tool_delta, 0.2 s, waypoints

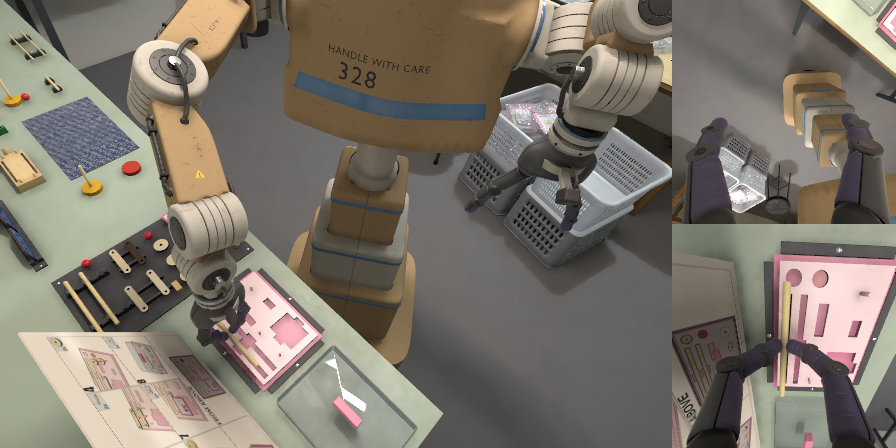R -140 707 289, 0 100 0, 70 0 72, 3, tips 0 -10 146, 0 10 146. L 324 468 396, 0 100 0, -98 0 18, 126, tips 0 75 146, 0 -74 147. Base. Camera 757, 6 79 61, 100 -8 0

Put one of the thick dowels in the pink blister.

R485506514500499500497t500508497i500488495 L500500500500500500500 B500500500
